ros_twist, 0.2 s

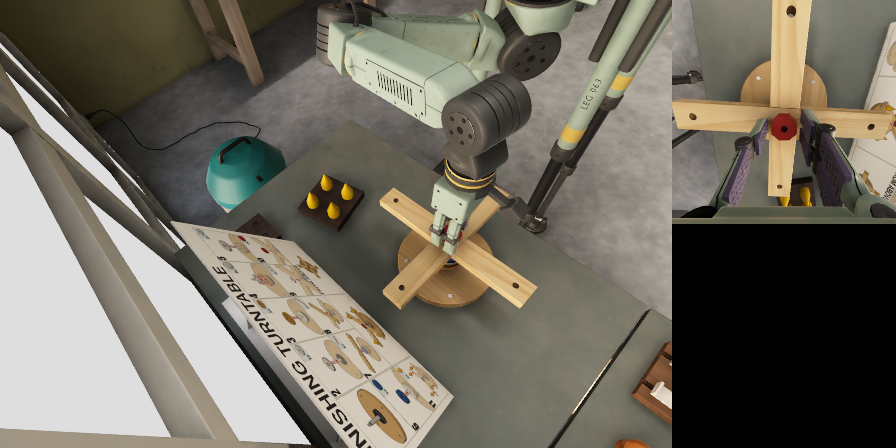R 614 148 127, 1 0 -100, 100 6 1, 41. Base. Camera 914 292 661, -27 -47 -84, -73 67 -14

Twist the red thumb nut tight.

twist: {linear: {x: 0.000, y: -0.003, z: 0.001}, angular: {x: -0.03, y: 0.01, z: 2.06}}
gripper: {position: 0.041}
cmd_vel: {linear: {x: 0.000, y: 0.000}, angular: {z: 0.00}}
